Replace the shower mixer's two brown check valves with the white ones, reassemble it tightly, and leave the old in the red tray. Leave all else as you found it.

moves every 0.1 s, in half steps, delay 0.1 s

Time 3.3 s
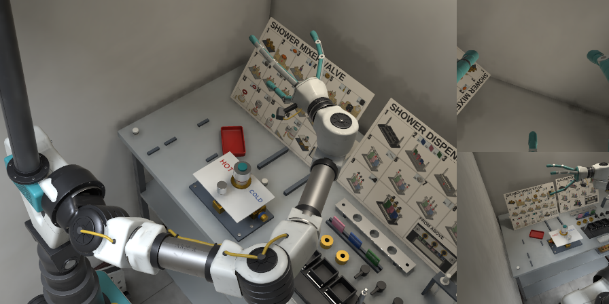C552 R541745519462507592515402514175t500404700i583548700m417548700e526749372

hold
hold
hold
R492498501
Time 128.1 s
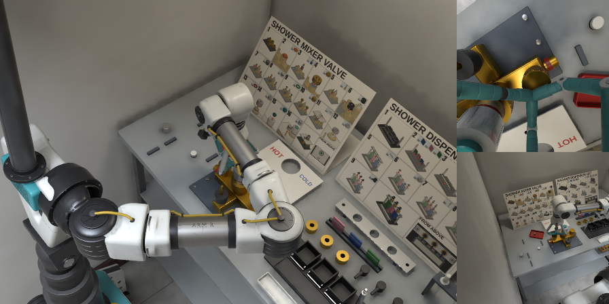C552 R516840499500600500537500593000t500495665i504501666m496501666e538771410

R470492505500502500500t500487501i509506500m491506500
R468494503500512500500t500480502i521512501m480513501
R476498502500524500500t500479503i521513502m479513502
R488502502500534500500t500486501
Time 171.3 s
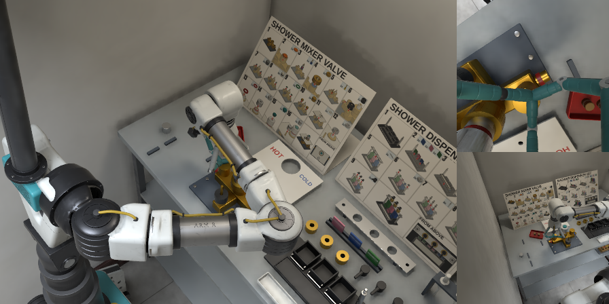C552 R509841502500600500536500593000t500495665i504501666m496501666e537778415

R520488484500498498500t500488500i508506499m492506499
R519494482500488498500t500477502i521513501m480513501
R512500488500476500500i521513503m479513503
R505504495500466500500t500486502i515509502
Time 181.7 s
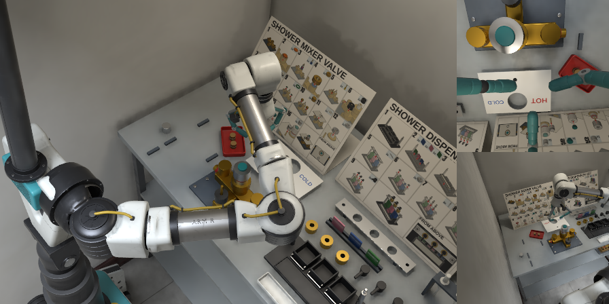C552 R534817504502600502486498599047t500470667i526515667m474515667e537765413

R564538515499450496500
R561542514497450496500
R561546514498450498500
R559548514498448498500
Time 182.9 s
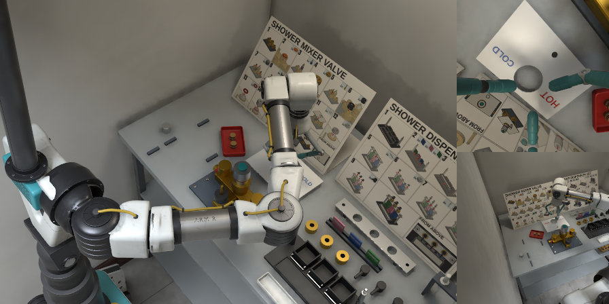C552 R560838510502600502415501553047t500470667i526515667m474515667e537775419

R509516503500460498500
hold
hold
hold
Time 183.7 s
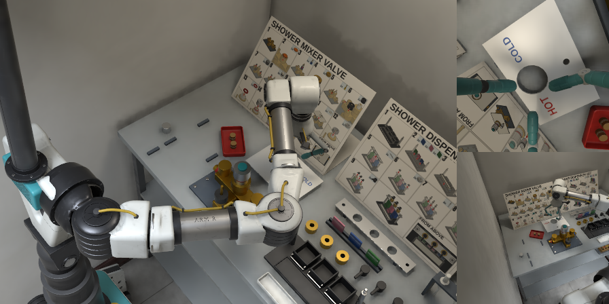C552 R561840510503600502407502538048t500470667i526515668m474515668e537776419

Rt500450522i542524521m459524521
Rt500429517i565537516m435537516
Rt500432502i559534503m441534503
Rt500460495i536521495m464521495
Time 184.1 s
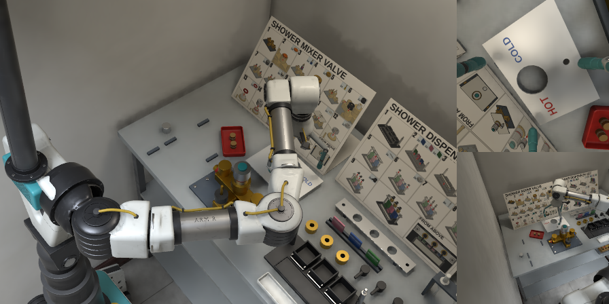C552 R561840510503600502407502538173t500406690i580546690m420546690e537776419

Rt500480494i518511494m482511494
hold
Ri504502498
Rt500506502i496497502m505497502
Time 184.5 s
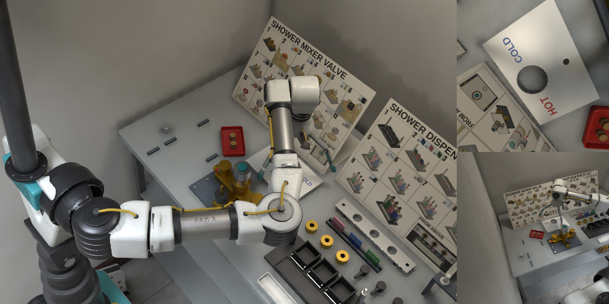C552 R561840510503600502407502538175t500376683i608562683m392562682e537776419

Rt500512506i490494506m511494507
R498504500t500513508i490494507m510494507
R496518501500498498500t500511508i491495507m509494508
R496534503t500505504m505497504
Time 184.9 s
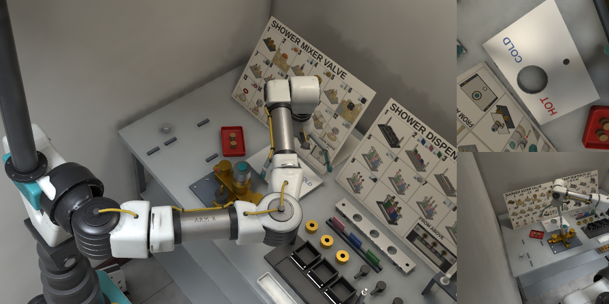C552 R561840510503600502407502538175t500389690i598556689m402557689e537776419

R496546503t500504503i495498504m505497504
R496550503500498500500t500502501i498499501m502499501
R496548503t500507503i493496503m507496504e500516500
R496538503t500501500i499499501m501500501
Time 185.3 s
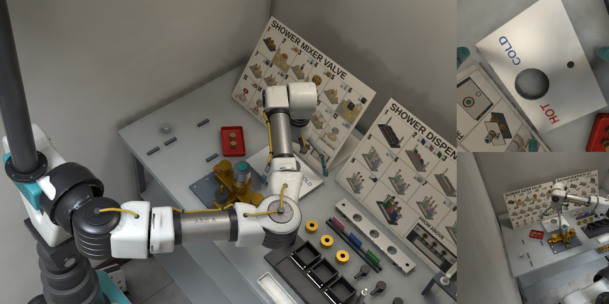C552 R561847510503600502407502537175t500394694i593554693m408553693e537779419

R496526501i500500502m500500501
Rt500497499i502501500m498501499
hold
hold
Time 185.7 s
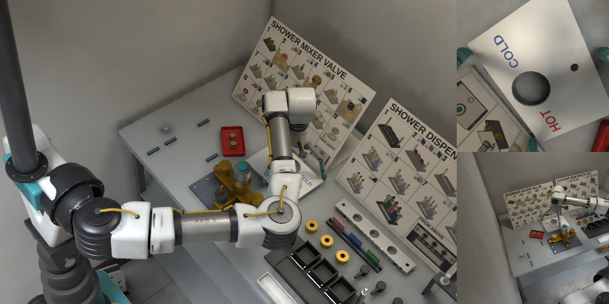C552 R561851511503600502407502537175t500395694i592553694m409553694e537780419

Rt500501501i498499501m501500501
Rt500507504i493496504m506497504
Rt500512505i489494505m510494505
Rt500513504i490494504m511494504
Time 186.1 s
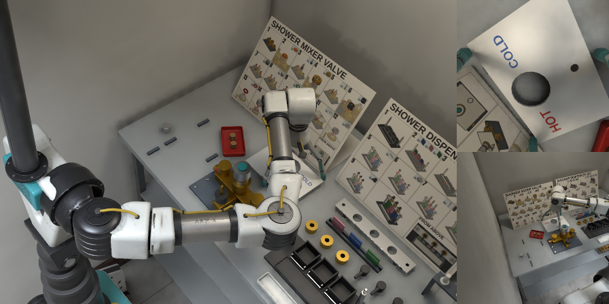C552 R561851511503600502407502537175t500399697i587551696m412551696e537781419

Rt500510502i493496502m509495502
Rt500502501i504502499m507496501
Rm507497501
Ri504502499m507497501
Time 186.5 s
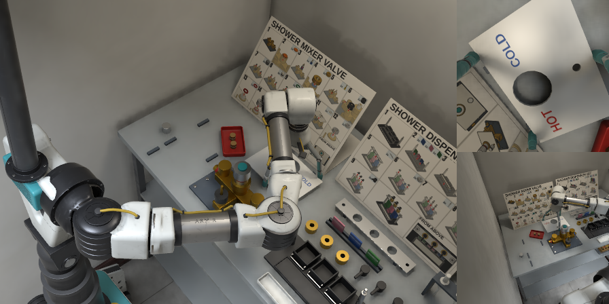C552 R561851511503600502407502537175t500407699i587551697m421545699e537781419

Rt500503501i497498501m504499502
Rt500508502i491495504m509496503
Rt500513503i485491506m514493504
Rt500512502i484491505m515492503
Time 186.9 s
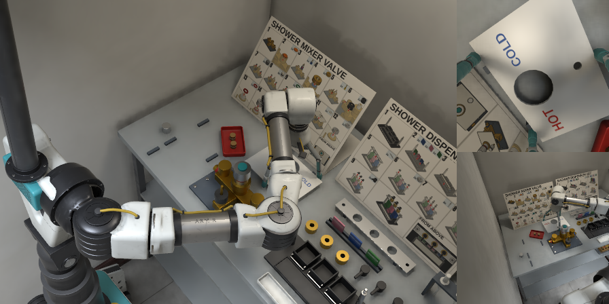C552 R561851511503600502407502536171t500411701i588551697m426542701e537781419

Rt500510502i484491505
hold
R500492498500500500500m514494503
R500480498m514495503
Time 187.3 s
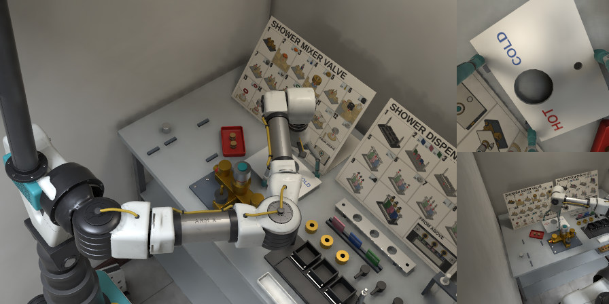C552 R561851511503600502407502536167t500415701i587551697m427540701e537781419

R498454498i485490506
R495426497
R488396492
R480376489m509501501
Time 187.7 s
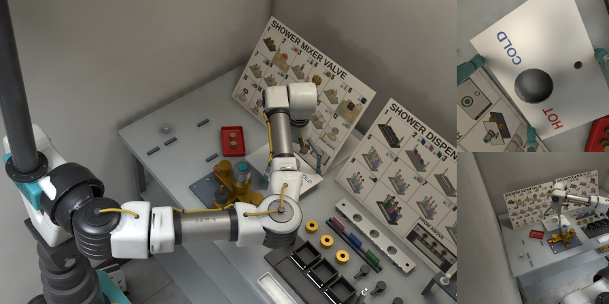C552 R561842510503600502407502536164t500416701i588551696m430537702e537777419

R466366481
R454364471e500444476
R436374458i483490506m510502501e499446462
R422388448e498446456
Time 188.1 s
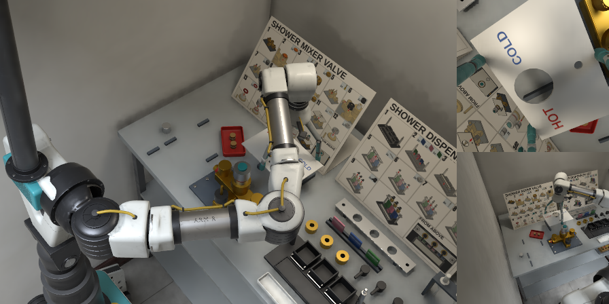C552 R555821507503600503407502536164t500416701i589551696m430538702e537768416

R406410437e496442440
R392432429i483491506m510497502e494446430
R385460422e493462426
R381486419
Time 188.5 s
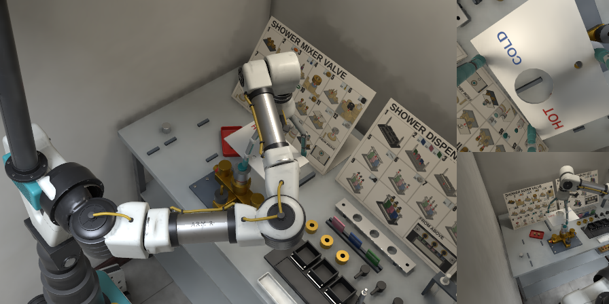C552 R540809496504600503407503536164t500416702i588551696m430537702e537760405

R394508429
R411526442i484490506m510500501
R439534462
R464536478
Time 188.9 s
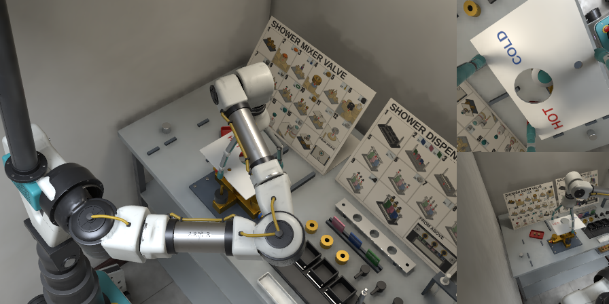C552 R526811487504600503407503536163t500416702i589551696m431536702e536760398

R482528491
hold
Rm510501501
hold
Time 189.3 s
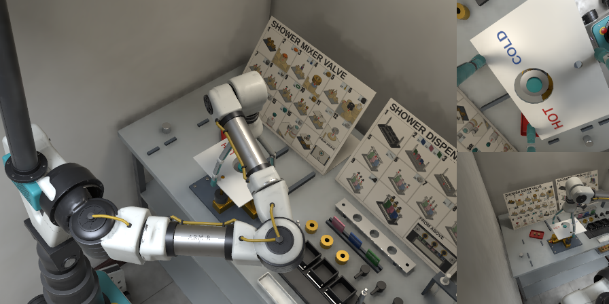C552 R523815485503600502407502536163t500416702i589550696m431536702e536762396

R498500500500498500500
hold
hold
R496500503
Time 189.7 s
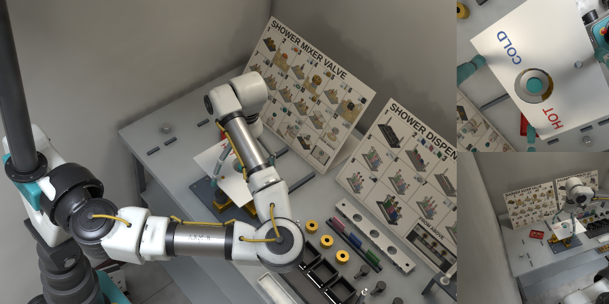C552 R524815485503600502407502536163t500416702i589550696m431537702e536762395

R495502505
hold
R495504505500502500500
R496518503
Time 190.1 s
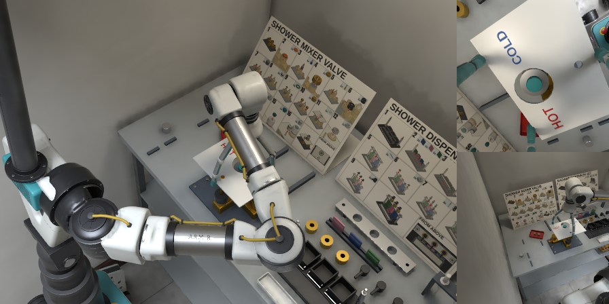C552 R523816486503600502407502536163t500416702i589550696m431537702e536762396

R496534501
R496544499i484490506m511502502
R498542498
R498530500
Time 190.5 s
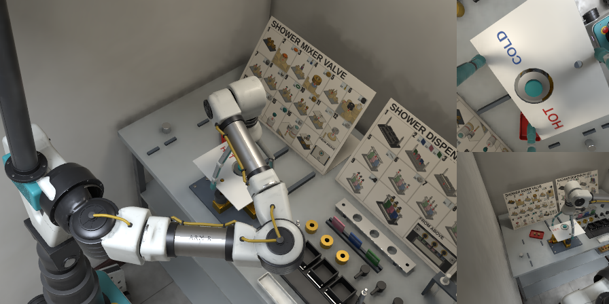C552 R523821486503600502407502536164t500416702i589550696m431537702e536765396

Ri483491506m509497501
hold
hold
hold
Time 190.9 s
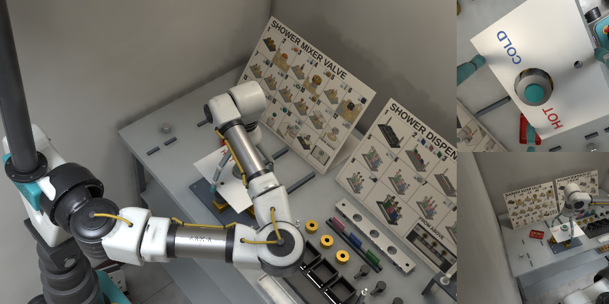C552 R523823486503600503407502536163t500416702i589550696m431535702e536766395

R496500499
R496504499m510500502
R496508499500498500500
R496512499
